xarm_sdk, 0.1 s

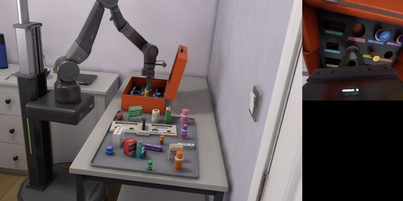R 470 223 911, 0 0 -100, 35 -94 0, 22. Camera 800 -1412 1511, -17 91 -38, 98 21 6
arm.set_servo_cartesian([469.7, 223.4, 911.1, -179.9, -0.2, 20.7])
arm.set_gripper_position(173)

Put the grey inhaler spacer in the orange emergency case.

arm.set_servo_cartesian([469.9, 223.3, 910.5, -179.9, -0.3, 20.7])
arm.set_gripper_position(288)
